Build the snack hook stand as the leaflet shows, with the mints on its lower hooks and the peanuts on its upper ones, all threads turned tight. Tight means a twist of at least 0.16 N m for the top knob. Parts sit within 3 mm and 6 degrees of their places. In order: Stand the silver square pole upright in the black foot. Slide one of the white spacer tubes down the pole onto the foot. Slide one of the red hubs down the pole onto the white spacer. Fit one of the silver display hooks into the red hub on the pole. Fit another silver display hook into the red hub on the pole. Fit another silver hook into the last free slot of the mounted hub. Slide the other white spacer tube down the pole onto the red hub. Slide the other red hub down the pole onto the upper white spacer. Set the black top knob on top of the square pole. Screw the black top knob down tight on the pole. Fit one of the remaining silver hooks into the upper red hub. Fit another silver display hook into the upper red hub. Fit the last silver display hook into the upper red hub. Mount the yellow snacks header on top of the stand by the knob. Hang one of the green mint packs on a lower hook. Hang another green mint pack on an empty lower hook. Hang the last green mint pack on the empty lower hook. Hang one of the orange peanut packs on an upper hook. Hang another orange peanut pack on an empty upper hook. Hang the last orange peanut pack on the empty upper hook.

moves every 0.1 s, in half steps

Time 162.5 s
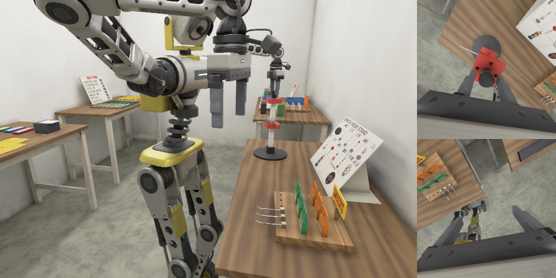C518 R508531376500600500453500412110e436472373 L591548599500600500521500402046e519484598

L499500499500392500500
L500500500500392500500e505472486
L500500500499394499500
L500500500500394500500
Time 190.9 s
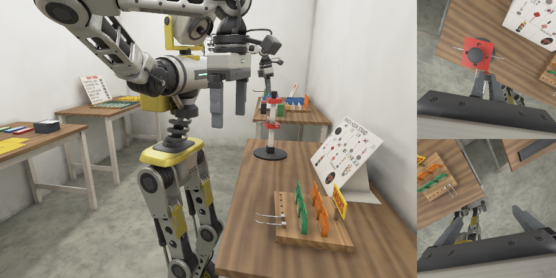C518 R508531376500600500453500412110e436472372 L582544593517599500499500400013e501482598

L516504558
L510504530
hold
hold
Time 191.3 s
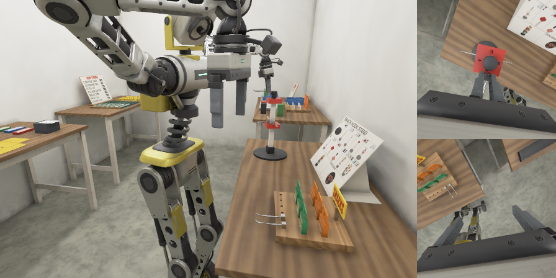C518 R508531376500600500453500412110e436472372 L583545599517599501500501400013e502483599

L501498499499500499500
hold
L500500500
hold
hold
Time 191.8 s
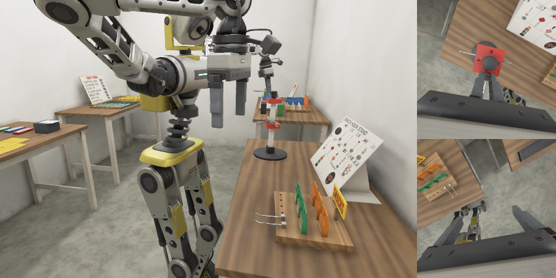C518 R508531376500600500453500412110e436472372 L583545599518598500500500400013e502483599

L501506499
L504510499
L504512499
L500510500
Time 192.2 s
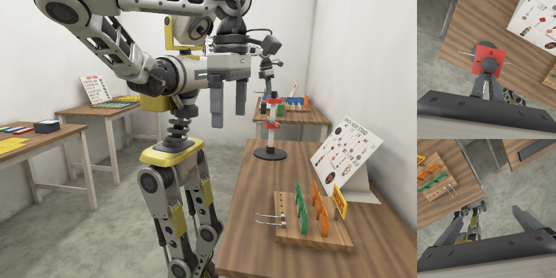C518 R508531376500600500453500412110e436472372 L584547599518598500500500400013e503484599

L500510500
L500508500
L500508500
L500506500
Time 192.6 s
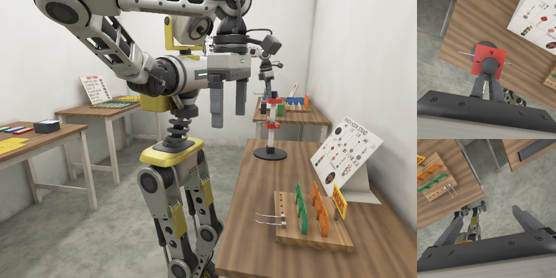C518 R508531376500600500453500412110e436472372 L584549599518598500500500400013e503484599

hold
hold
L500500500
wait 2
L500506500
L500512500
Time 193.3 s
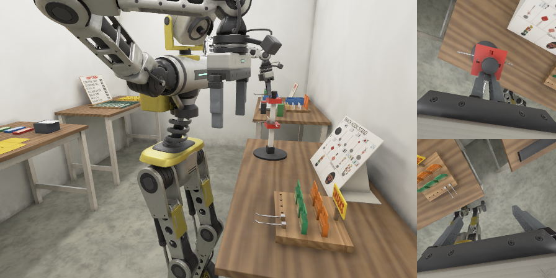C518 R508531376500600500453500412110e436472372 L584550599518598500500500400013e503484599

L500514500
L500514500
L500512500
L500510500
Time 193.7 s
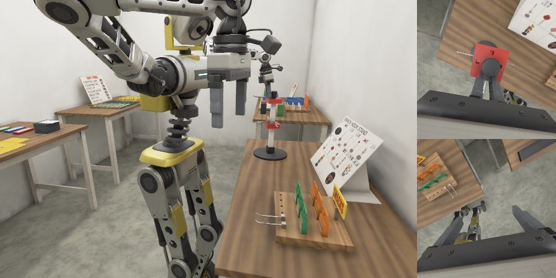C518 R508531376500600500453500412110e436472372 L584553599518598500500500400013e503485600

hold
hold
hold
L500504500500500500521
hold
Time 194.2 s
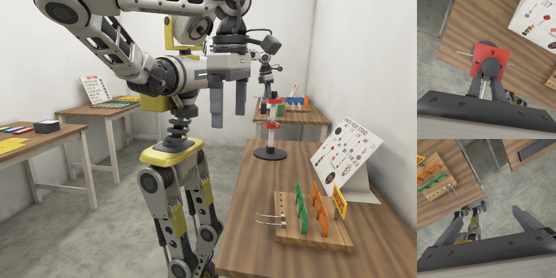C518 R508531376500600500453500412110e436472372 L584553599518598500500500400033e503485600

L500502500
hold
L499492499
L496478499
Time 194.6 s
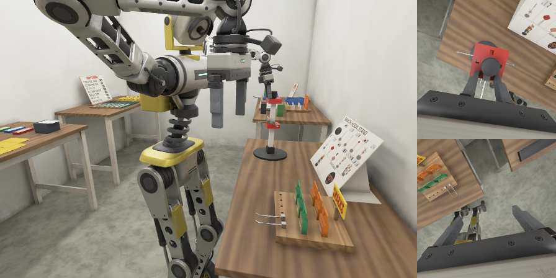C518 R508531376500600500453500412110e436472372 L584552598518598500500500400034e503485600

L494462500
L490446502
L481450488500500503500
L473470465500502508500
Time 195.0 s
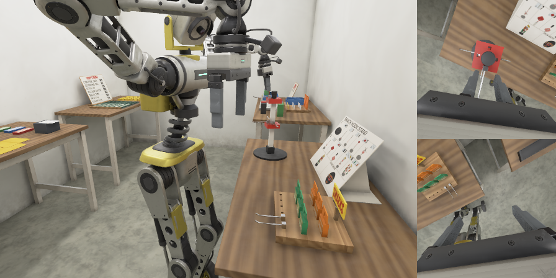C518 R508531376500600500453500412110e436472372 L581542597517599500500500400034e500482598

L469498437500506511500
L472522417500506511500
L479538407500504508500
L486544403500504506500
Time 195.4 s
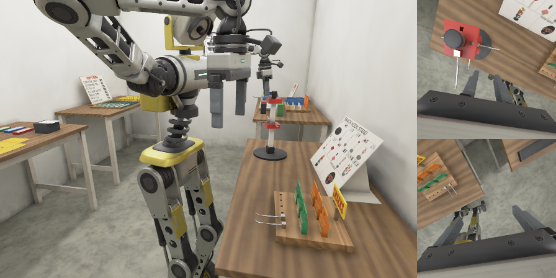C518 R508531376500600500453500412110e436472372 L575548578510600500496501400034e501480597

L492544403499504504500
L496544404
L499546404499502501500
L501546404499502499500
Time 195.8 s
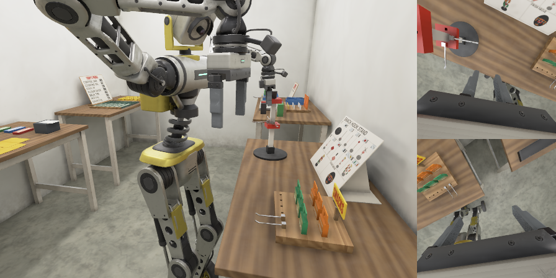C518 R508531376500600500453500412110e436472372 L574556560508600500494501400034e512481598

L501546404499502499500
L500546405500502497500
L499546404500502497500
L499544404499502496500
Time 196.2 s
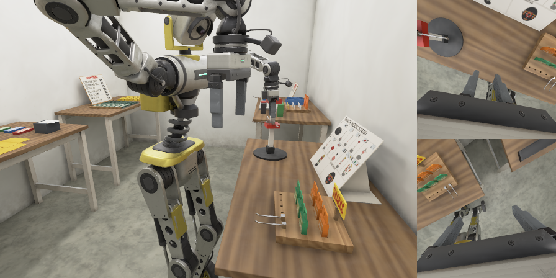C518 R508531376500600500453500412110e436472372 L574568536510600500492501400034e532492597

L499544404
L497544405497502497500
L494544405499504496500e574662438
L492544403e565644418
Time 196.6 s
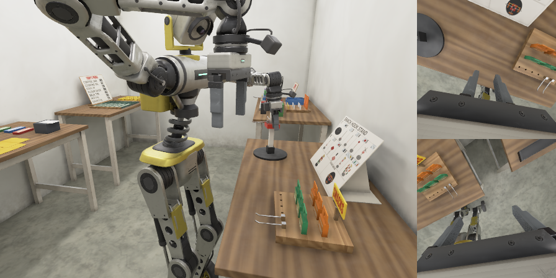C518 R508530376500600500453500412110e436472372 L573577516512599499490500400034e550525589

L491542400500504497500
L487542401499504496500
L486542403499504496500
L483542403500504497500e530558406
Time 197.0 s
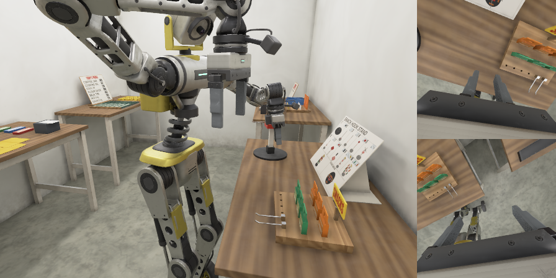C518 R508531376500600500453500412110e436472372 L571587494515599499488501401034e560548568

L483542403500506497500e528538408
L482542404499506496500e518536409
L479542404497506497500
L479544404
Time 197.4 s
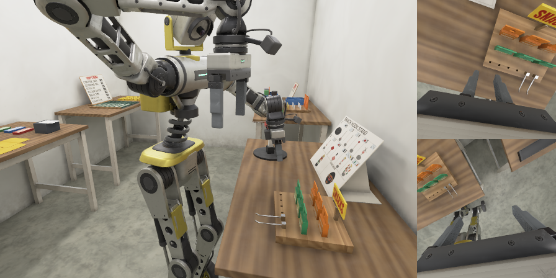C518 R508531376500600500453500412110e436472373 L567596473517599498484500401034e564556547

L479544404499504499500
L477544406499506496500
L476544407499506496500
L477544408499506499500
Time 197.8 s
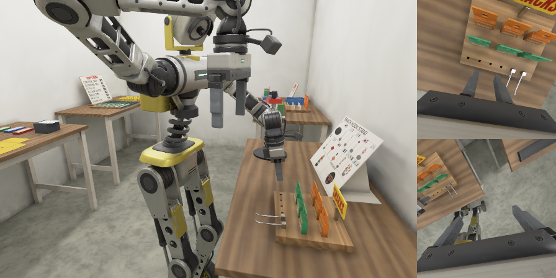C518 R508531376500600500453500412110e436472373 L562606453519598497480501402034e561563527

L479546407499504499500
L480550408497504497500e475504420
L483546420497504497500
L489536439
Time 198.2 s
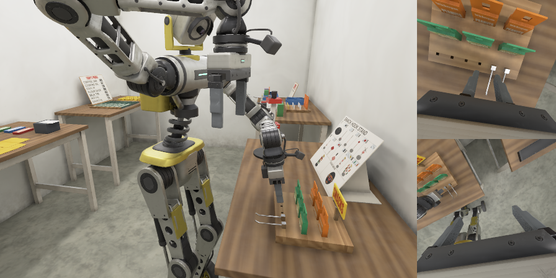C518 R508531376500600500453500412110e436472372 L558616434520598496478501403034e556564510

L492522462
L497510483
L500502497500502500500
hold
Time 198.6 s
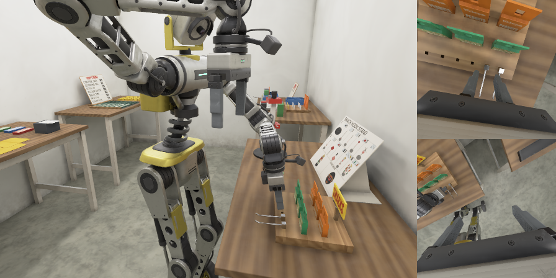C518 R508531376500600500453500412110e436472372 L557618431520598496477501403034e553564505

hold
hold
L503522500
L506542500
L508546500
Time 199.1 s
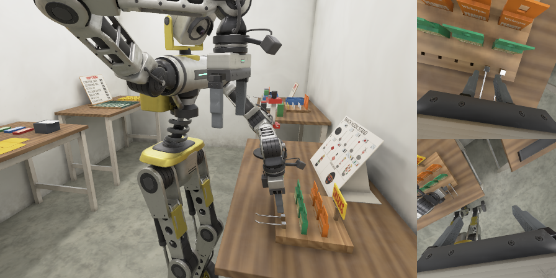C518 R508531376500600500453500412110e436472372 L558622431520598496477501403034e552565505

L510540498
L507534498
L504526499
L503518500
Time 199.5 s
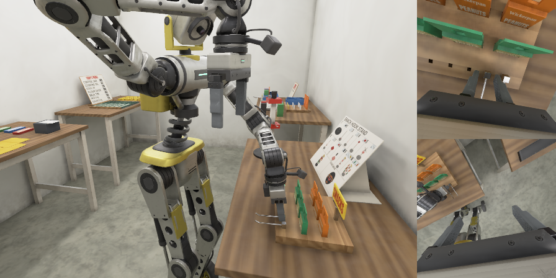C518 R508531376500600500453500412110e436472372 L559630431520598496477501403034e550567504

L503510500
hold
hold
L499500499500502500466
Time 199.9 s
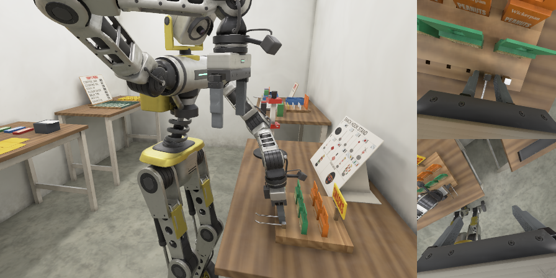C518 R508531376500600500453500412110e436472372 L559631431520598496477501403034e550567504

hold
L500500500
hold
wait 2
L500486500
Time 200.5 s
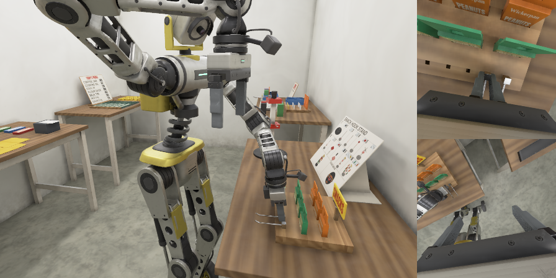C518 R508531376500600500453500412110e436472372 L559631431520598496476501403013e550567504

L500468500
L500450500e518486504
L502442507500498500500e524484510
L508450544500492500500
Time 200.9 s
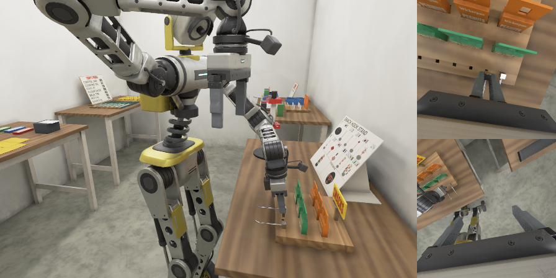C518 R508531376500600500453500412110e436472372 L559622431520598495476500403013e554564506

L512462582500484500500
L514470603501480501500
L516472604501480501500
L517472603501478501500e515494593
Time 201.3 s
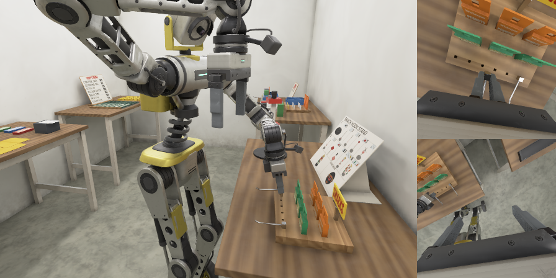C518 R508531376500600500453500412110e436472373 L563614451521598498489500401013e558566524

L517470603501478501500e513488593
L520468603501476501500e508484592
L520468603500476500500
L521466602500474500500
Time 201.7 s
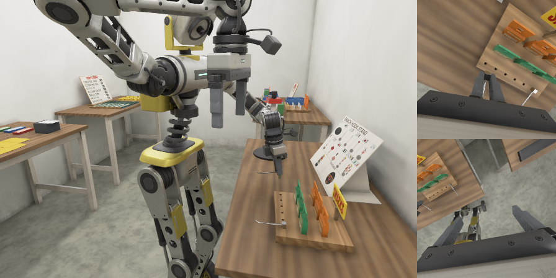C518 R508531376500600500453500412110e436472372 L567607473520598501507500400013e560562544

L520464600503474500500
L521462599503472500500
L521460599500472500500
L521456599500470500500e489442586
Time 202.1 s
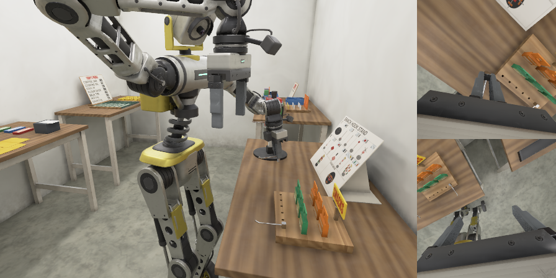C518 R508531376500600500453500412110e436472372 L571598495520598505527500404013e558555563

L521452596501470501500e488434581
L523450592501468501500e484430577
L523448592501468499500
L521444590501466499500
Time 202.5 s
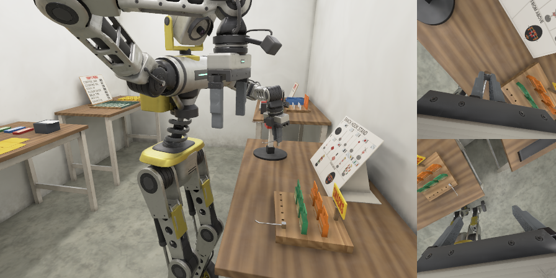C518 R508531376500600500453500412110e436472372 L576587516518598510549500413013e554539581

L520442589500466500500
L520442586500466500500
L520440586503464500500
L518438585503464500500
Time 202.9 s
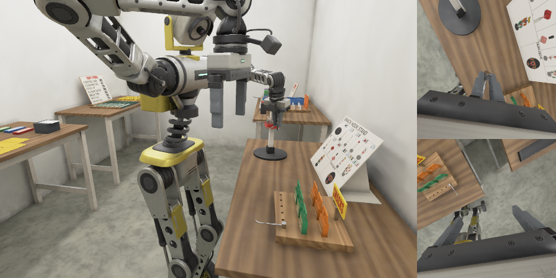C518 R508531376500600500453500412110e436472373 L580575535515598515570500429013e546515593

L517438583500464500500
L517438586500464500500
L515438587500464500500e438424509
L515440587500464500500e441442507
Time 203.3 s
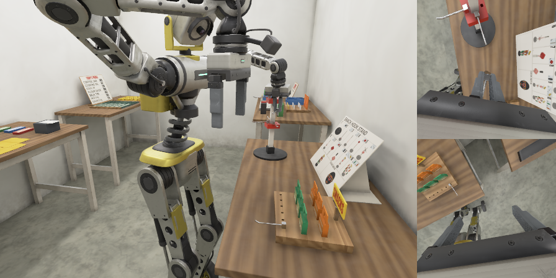C518 R508531376500600500453500412110e436472373 L584561553510598518587500450013e533493597

L515444590500462500500e448454502
L515450593499462501500
L514456595499464501500
L516464599499464501500
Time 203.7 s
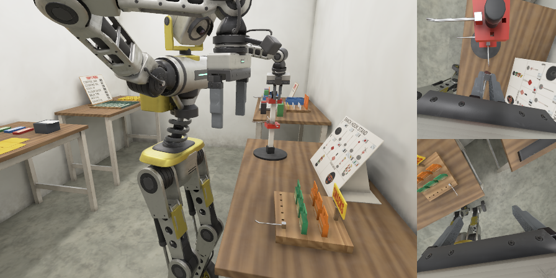C518 R508531376500600500453500412110e436472372 L587551571505598519596500474013e523484597

L514472597497464500500
L514484580497470500500
L511492558499480501500
L505498530500490500500
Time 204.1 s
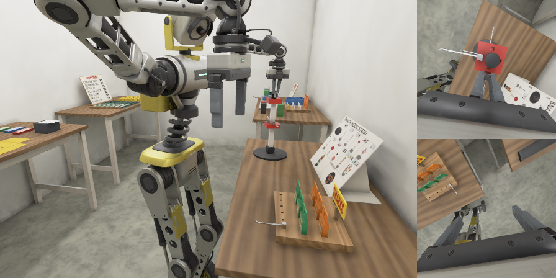C518 R508531376500600500453500412110e436472373 L590546591500599517600501499013e520483597

L502500510
hold
hold
hold
L503504497
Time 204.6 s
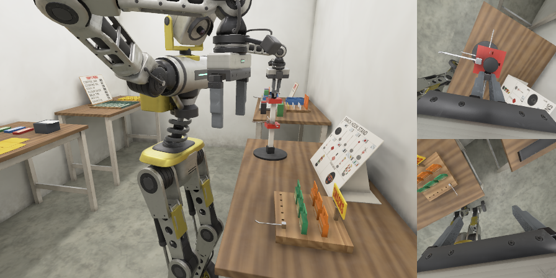C518 R508531376500600500453500412110e436472373 L590546592500599517600500500013e520483597

L504506499
L504508499501500499500
L501508499
L499508499
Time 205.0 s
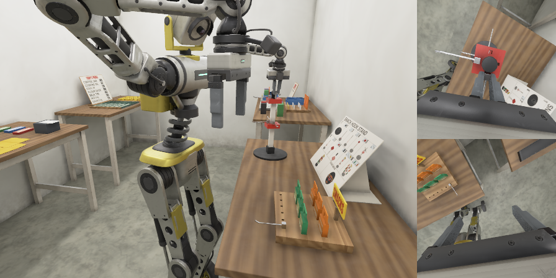C518 R508531376500600500453500412110e436472373 L591547592501598518600499500013e521484598

L500508500
L500508500
L500508500
hold
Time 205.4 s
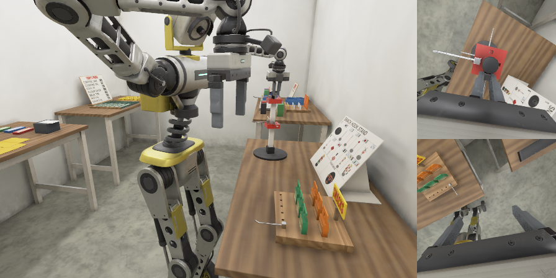C518 R508531376500600500453500412110e436472373 L591549592501598518600499500013e521484598

hold
hold
L500506500
L500512500
L500514500
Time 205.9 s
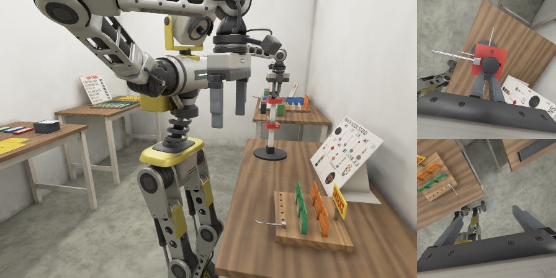C518 R508531376500600500453500412110e436472373 L591550592501598518600499500013e521484598

L500514500
L501512499
L501508499
L500504500
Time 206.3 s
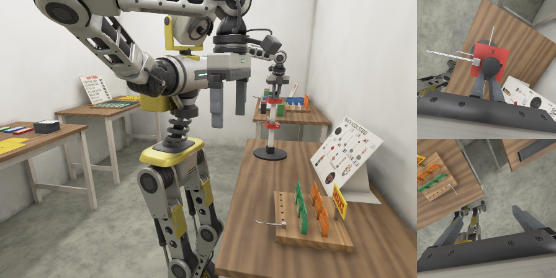C518 R508531376500600500453500412110e436472373 L591553592501598518600499500013e522485598

hold
L500502500
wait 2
L500502500500500500521
hold
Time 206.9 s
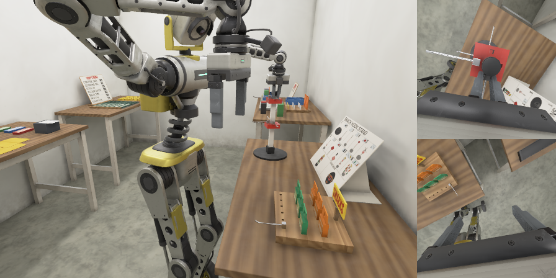C518 R508531376500600500453500412110e436472373 L591553592501598518600499500030e522485598

hold
hold
L500492497
L500478497
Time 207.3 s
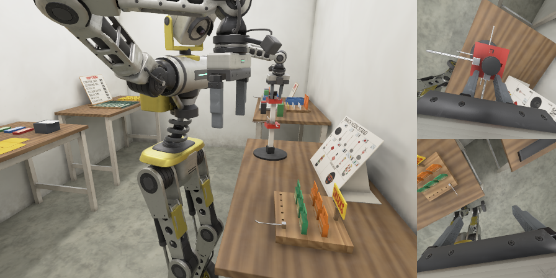C518 R508531376500600500453500412110e436472373 L591552591501598518600499500034e522485598

L500460494
L501444490
L493446476494504500500
L477462455487512502500
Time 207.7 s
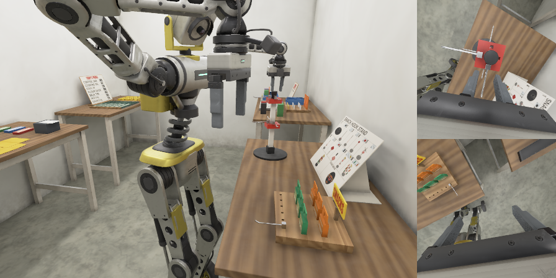C518 R508531376500600500453500412110e436472373 L590542587501599515600499498034e520483597

L464484431482520502500
L456504413479524502500
L456518402480528503500
L459524396482530505500
